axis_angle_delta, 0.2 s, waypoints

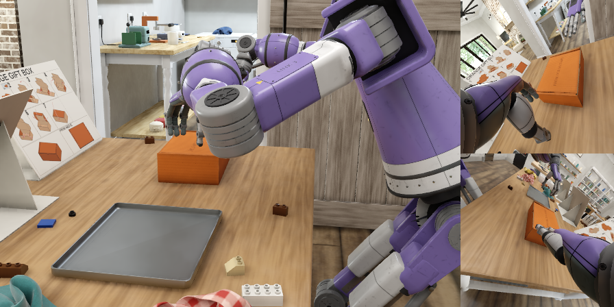R 420 -453 891, 0 0 -100, 27 96 0, 28, tips 56 104 74, 27 143 97, 5 151 106, -18 145 97. L 448 28 933, 4 -4 -100, -71 71 -6, 73, tips 15 -3 124, 21 -91 125, 4 -90 125, -13 -91 122. Base. Camera 129 1193 1248, 18 -94 -29, -98 -19 1

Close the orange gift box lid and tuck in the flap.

right position: 0.0 0.0 0.0; gripper: 2.9; thumb: 0.0 0.0 0.0; index: 0.0 0.0 0.0; middle: 0.0 0.3 -0.5; ring: 0.0 0.0 0.0
left position: 0.1 0.5 0.1; rotation: -0.06 0.62 -0.78 0.5; thumb: 0.0 0.0 0.0; index: 0.0 -0.1 0.0; ring: 0.0 0.0 0.0
